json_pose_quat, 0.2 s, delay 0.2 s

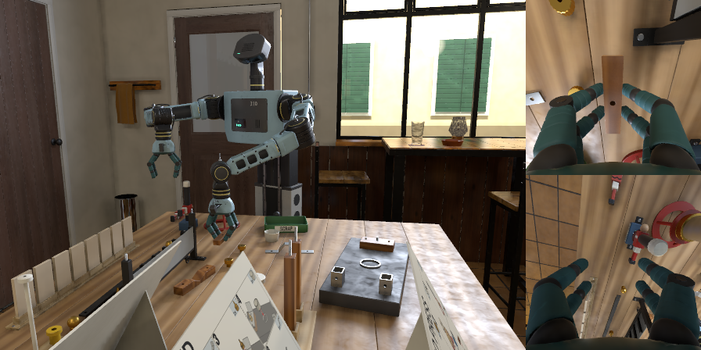R 480 -139 234, 0 0 -100, -61 79 0, 66, tips 19 -41 131, 19 41 131, -19 41 131, -19 -41 131. L 527 188 58, 1 0 -100, 35 -94 0, 18, tips 18 16 130, 19 -18 131, -19 -18 131, -19 17 131. Base. Camera 1535 1078 514, -80 -57 -18, -58 82 -1
{"right": {"position": [0.480, -0.139, 0.234], "rotation": [0.000, -0.322, 0.947, -0.001], "gripper": 0.066, "thumb": [0.019, -0.041, 0.131], "index": [0.019, 0.041, 0.131], "middle": [-0.019, 0.041, 0.131], "ring": [-0.019, -0.041, 0.131]}, "left": {"position": [0.527, 0.188, 0.058], "rotation": [0.000, 0.984, 0.180, 0.004], "gripper": 0.018, "thumb": [0.018, 0.016, 0.130], "index": [0.019, -0.018, 0.131], "middle": [-0.019, -0.018, 0.131], "ring": [-0.019, 0.017, 0.131]}, "base": [0.000, 0.000, 0.000]}

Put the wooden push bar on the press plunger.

{"left": {"position": [0.498, 0.163, 0.185], "rotation": [0.002, 0.995, -0.104, 0.002], "gripper": 0.003, "thumb": [0.018, 0.002, 0.125], "index": [0.019, 0.005, 0.120], "middle": [-0.019, 0.006, 0.120], "ring": [-0.019, -0.005, 0.121]}, "base": [0.000, 0.000, -0.001]}
